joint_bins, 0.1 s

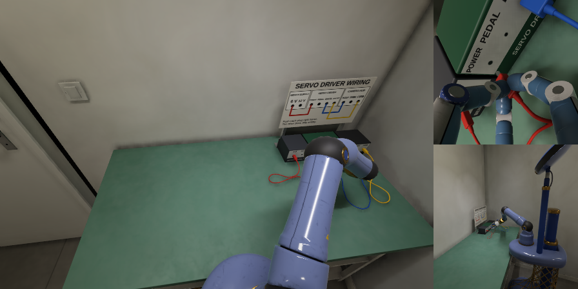R joints 29 65 -39 80 108 61 63, 596 -429 61, 78 1 -62, -62 1 -78, 2, tips 0 -3 142, 11 4 145, -11 4 145. Torso joints 520. Base. Camera 22 140 750, 73 -9 -68, -12 -99 0

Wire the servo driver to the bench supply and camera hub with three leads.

128 128 128 128 128 128 128 28 128 128 128 128 128 128 128 128 128 128 128 128 128
